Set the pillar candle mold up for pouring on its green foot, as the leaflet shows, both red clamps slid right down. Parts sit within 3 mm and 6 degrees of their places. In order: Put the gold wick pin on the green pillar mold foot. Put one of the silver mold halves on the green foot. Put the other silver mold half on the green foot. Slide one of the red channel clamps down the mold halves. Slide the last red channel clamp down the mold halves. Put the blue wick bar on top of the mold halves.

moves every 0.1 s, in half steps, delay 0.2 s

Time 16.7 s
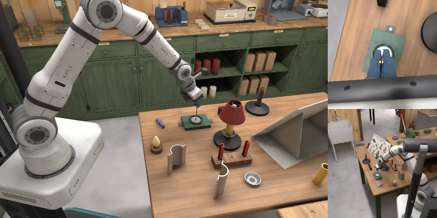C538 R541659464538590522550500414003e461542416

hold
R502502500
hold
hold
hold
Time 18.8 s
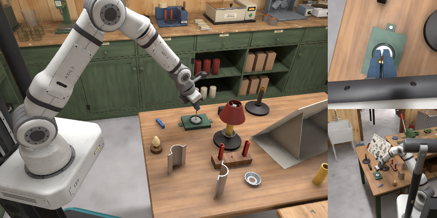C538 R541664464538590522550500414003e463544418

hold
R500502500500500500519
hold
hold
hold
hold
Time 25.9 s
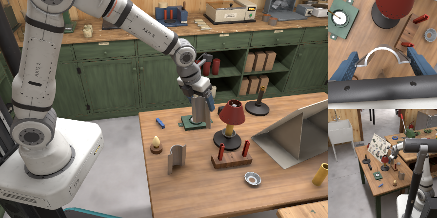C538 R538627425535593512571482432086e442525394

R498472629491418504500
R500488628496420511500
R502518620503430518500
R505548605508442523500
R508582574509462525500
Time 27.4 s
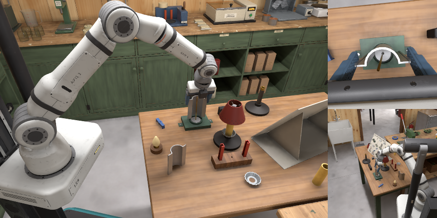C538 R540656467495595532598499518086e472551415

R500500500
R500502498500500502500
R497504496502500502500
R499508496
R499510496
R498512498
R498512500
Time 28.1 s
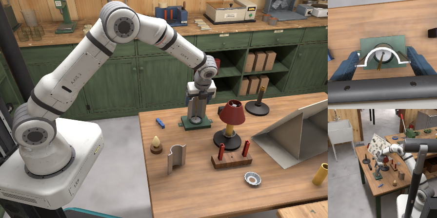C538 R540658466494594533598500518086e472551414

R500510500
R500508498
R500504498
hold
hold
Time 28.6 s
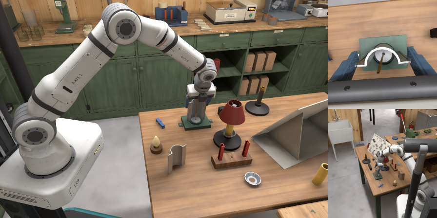C538 R540660466494594533598500518086e473552415

R500502500498500500513
hold
hold
hold
hold
hold
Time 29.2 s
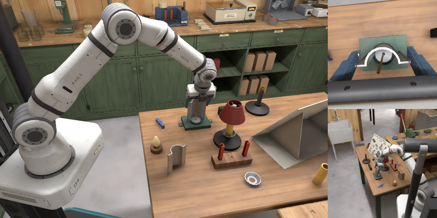C538 R540660466494594533598500518089e474553415

hold
hold
R502474489500500500505
R502448477500504498500
R502420455497516494500
R496414438492532491500
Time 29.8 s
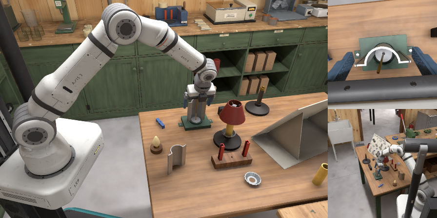C538 R540659466494594532598500518104e473552414

R492428424489552486500
R487454417488570482500
R481478418495578483500
R477492423501582484500
R476502425508582488500
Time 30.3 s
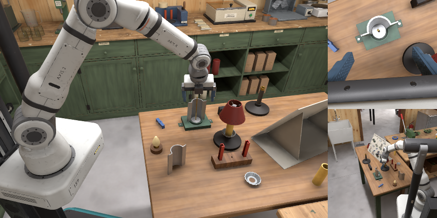C538 R539642450513596525598491484104e458536405

R473506430515580491500
R469510431520580498500
R467512431521580504500
R467514431522580510500
R465516433523578516500
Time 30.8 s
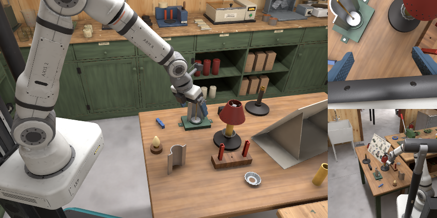C538 R533642431536592515563488424104e445528398

R463518434524578522500
R464518436521576527500
R464520436516576530500
R464520438510574533500
R464522436505574536500
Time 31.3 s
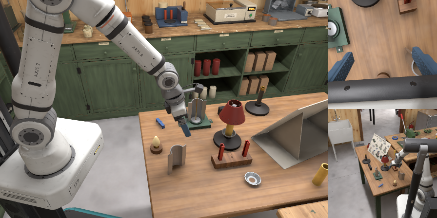C538 R524646414530595510500511401104e442525392

R466524437501572536500
R472528446496562531500
R478530459494546523500
R488520478496526513500
hold
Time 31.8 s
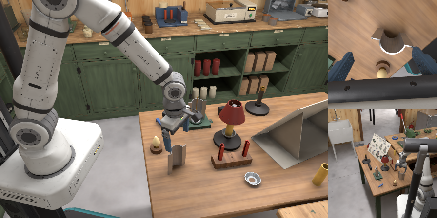C538 R515652399506600502439505421104e447527389

hold
hold
hold
R502502500500512502500
R502508502500522502500
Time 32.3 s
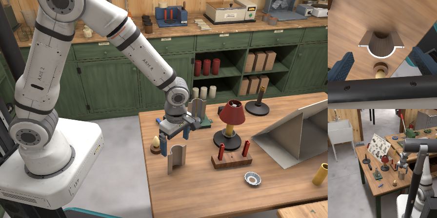C538 R514655396500600500431500428104e450529388

R502528502500520500500
R500546500500510500500
R500550500
R500540500
R500524500
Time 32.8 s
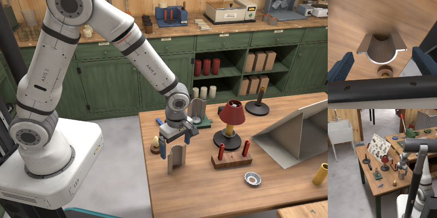C538 R514661396499600500423500437104e454531389

hold
hold
R500498500
hold
hold
R500500500500500500473
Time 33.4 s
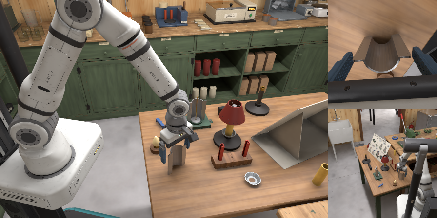C538 R514666396499600500423500437104e458533389

hold
hold
hold
hold
hold
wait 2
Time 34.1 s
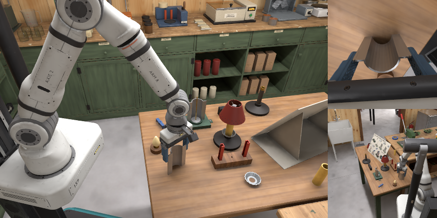C538 R514666396499600500423500437086e458533389

R501480506499494496500
R505462515500484492500
R513452534501462482500
R522456553501442471500
R529464566498428466500
R531470567496424466500
R531476567492422469500
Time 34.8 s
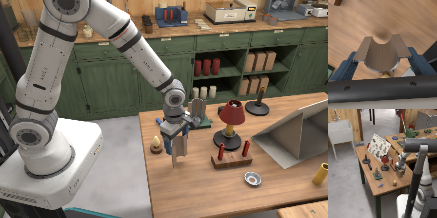C538 R517658402511599502440508420086e450529391

R533482567488422470500
R533486569485422474500
R531488569481422477500
R531492567478420482500
R531496567475420486500
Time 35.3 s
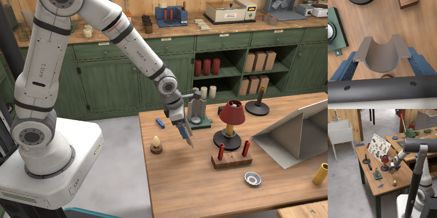C538 R525652419533594510507508401086e446528396

R531498565474422493500
R531500565473422497500
R529502566472420503500
R528504564469420510500
R526506562470422516500
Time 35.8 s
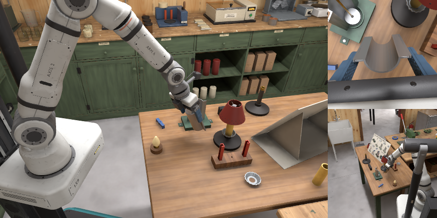C538 R532651436534593514568486429086e451531403

R526506560473424519500
R524508561476426523500
R521510559476430525500
R513518548484448521500
R507524535490468514500
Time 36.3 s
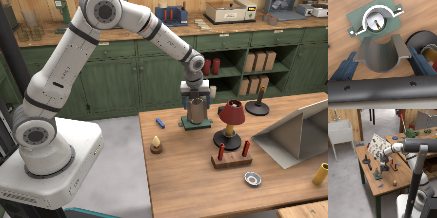C538 R539653452512599506599488492086e463542413

R501518518
hold
R500498500500500500500
hold
hold
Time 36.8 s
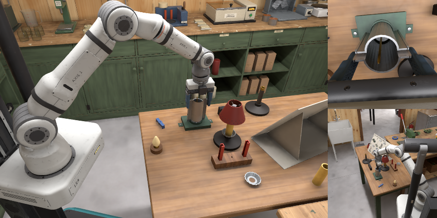C538 R541657460500600499598500519086e470552420

hold
hold
R500500502
R499504504502500500500
R499508504
R498510502
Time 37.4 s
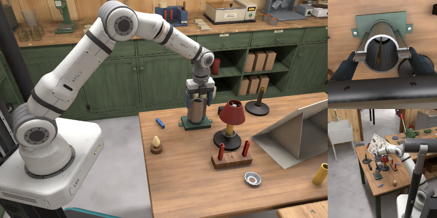C538 R541657460500600499598500519086e470552420

R500510500
R500512500
R500512500
R500510500
R500506500
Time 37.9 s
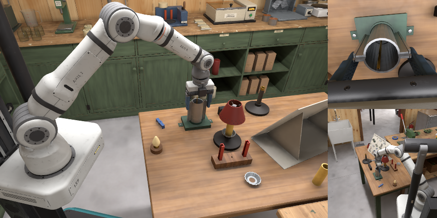C538 R541660460500600500598500519086e471553421

hold
hold
R498500500500500500513
hold
hold
R500500500
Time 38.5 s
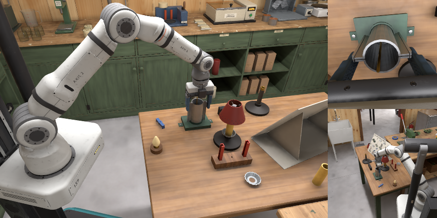C538 R541661460500600500598500519086e471554421

hold
hold
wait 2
R500474498
R499444496502502498500
R499412484506510491500
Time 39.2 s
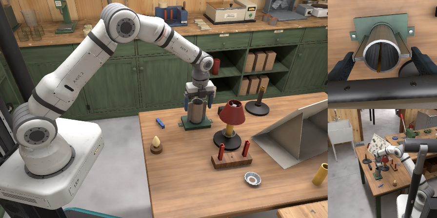C538 R541661460500600500598500519099e471554421

R496402468511522482500
R498414443519540470500
R498440423526554463500
R501472406528566466500
R506496399528572476500
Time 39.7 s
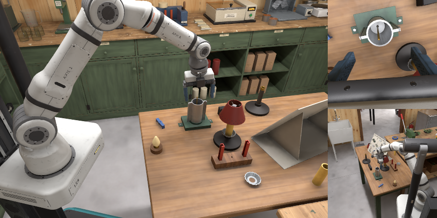C538 R541642454513599507599487504099e460540412

R513518394526576489500
R518528391526578497500
R526538389523580506500
R533542392521578512500
R546546396519576515500
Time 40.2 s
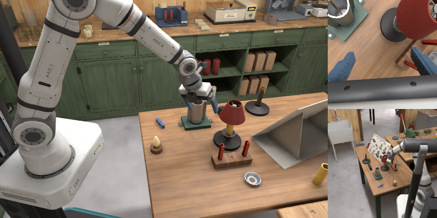C538 R543642429537592512577477441099e451531399

R553542403521572512500
R551536423518558509500
R539526448513542506500
R522514476506522501500
R508504490
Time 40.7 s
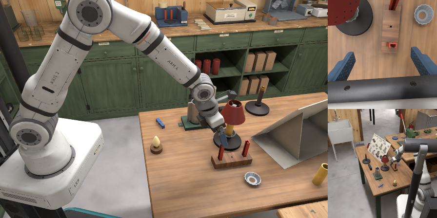C538 R554652404534594507528497404099e463537391

hold
hold
hold
hold
hold
R498498502
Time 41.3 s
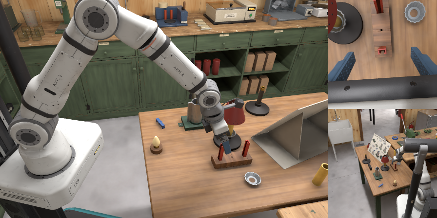C538 R557654401534594506518500402099e466539390

hold
hold
hold
R506518501500502500460
R513536502500504500460
R515548503500504502460
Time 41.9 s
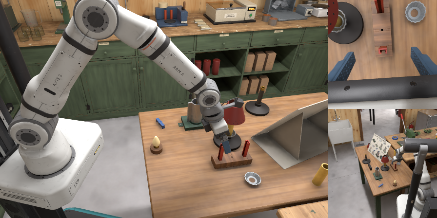C538 R557654401534594506518500402099e466539390

R515542503500502500460
R508524500500500500460
R502508500500500500464
hold
hold
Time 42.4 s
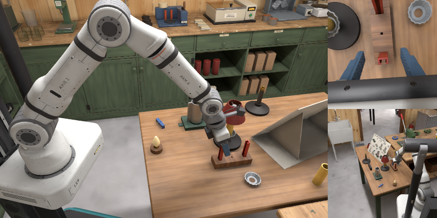C538 R560663402534594506516500401058e472544391

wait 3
R500498500500500500472
hold
hold
R500500500
hold
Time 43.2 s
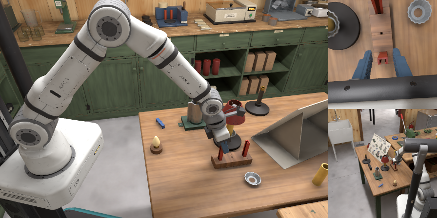C538 R560663402533594506516500401035e472544391

hold
hold
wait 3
R500478500
R500454500
R500436502
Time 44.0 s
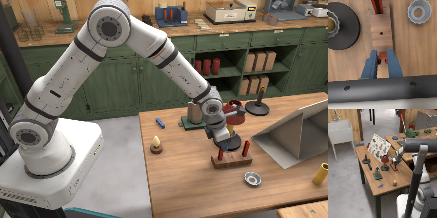C538 R560663402533594506516500401016e472544391

R497434505
R486438523500500498500
R472440548
R462442578501500496500
R461444597504500497500
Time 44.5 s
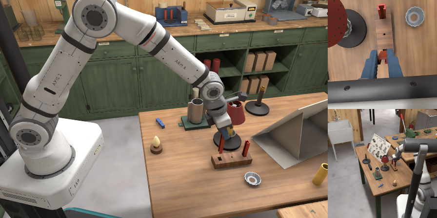C538 R558648404534594505516500401016e465538391

R466448610506498497500
R473452617506498499500
R484458621506498501500
R495462623
R505468623500498502500
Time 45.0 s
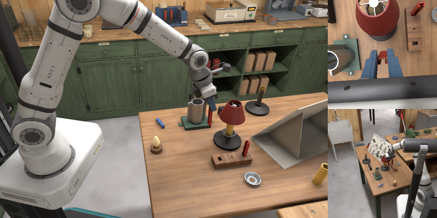C538 R550634430537593508516502401016e453532399

R509476622498496502500
R515488611496498503500
R517498590494498503500
R515512558
R507520529498500502500
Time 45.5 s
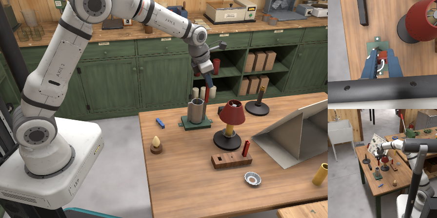C538 R551628460534594507518501402016e456537411

R502516510
R500506502500500500500
hold
hold
hold
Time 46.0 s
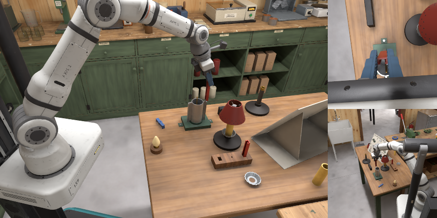C538 R553631466533594506518500402016e460541417

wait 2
R500500498
R500502498
R500506498
R500510500
R500512500
R500516500
R500500500
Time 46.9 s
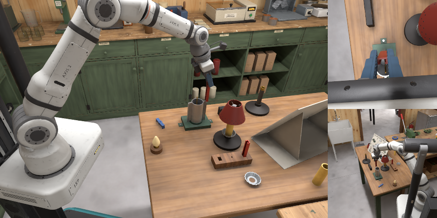C538 R553632465533594506518500402016e460541417

hold
hold
hold
hold
hold
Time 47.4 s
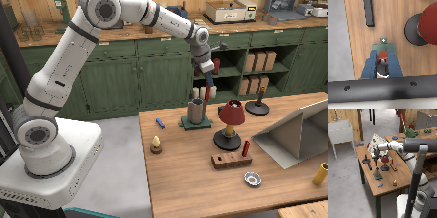C538 R553632465533594506518500402016e460542417

hold
R498500500
R500502500502500500500
R500506500
R500510500
R498512500
R500512500
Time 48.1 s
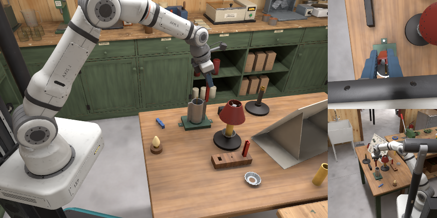C538 R553633465533594507518501402016e460542417

R500512500
hold
hold
hold
hold
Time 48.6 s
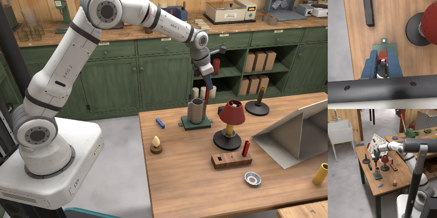C538 R553636465533594507518501402016e461542417

R500500500
hold
R500502498
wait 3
R500522500
R500544500
R500562500
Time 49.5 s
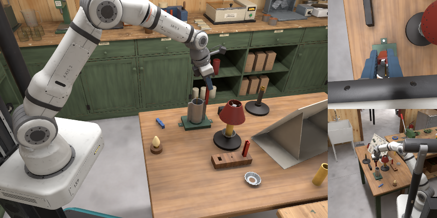C538 R553636465533594507518501402016e461542417

R500562500
R498564500
R500562500
R500560500
R500552500
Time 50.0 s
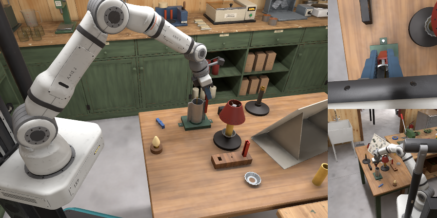C538 R553650465533594507518501402016e465547420

R498534500
hold
hold
hold
R500500500500500500500
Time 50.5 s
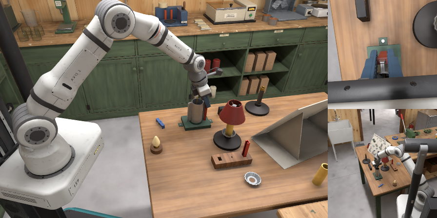C538 R553660465534594507518501402016e468551422

hold
hold
hold
R500500500500500500511
hold
hold
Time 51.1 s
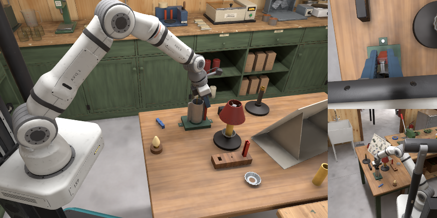C538 R553660465534594507518501402016e468551422

hold
hold
hold
R500476498500500502509
R499448496
R499414482502500500500
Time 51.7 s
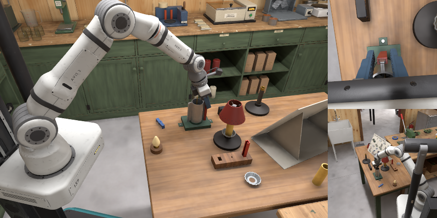C538 R553660465534594507518501402027e468551422

R498400466506498497500
R501398441509498494500
R508408421509498494500
R515420406507500493500
R524430400505500493500
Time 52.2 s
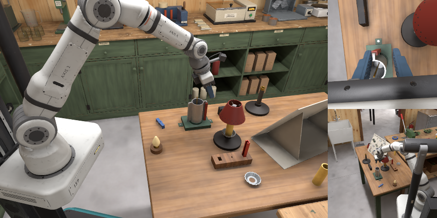C538 R553638457536593511519505402036e460541414

R535440396501500494500
R547450393497502494500
R560464395492502501500
R566478398488502512500
R570504406485500527500
